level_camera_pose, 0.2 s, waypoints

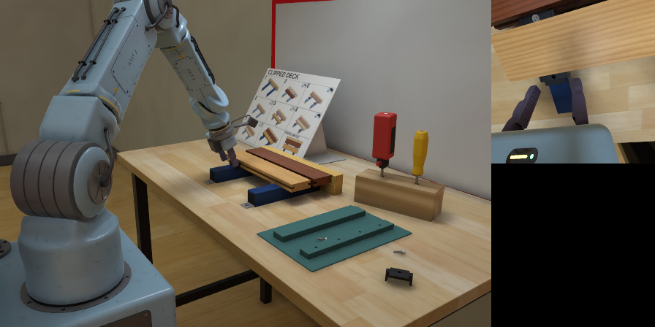R -35 374 1183, 32 93 21, 54 0 -84, 54. Base. Camera 431, 0 31 95, 100 0 0
R491593546532593521554500416054 B500500500

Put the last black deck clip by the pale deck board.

R489588544532593520554500416053
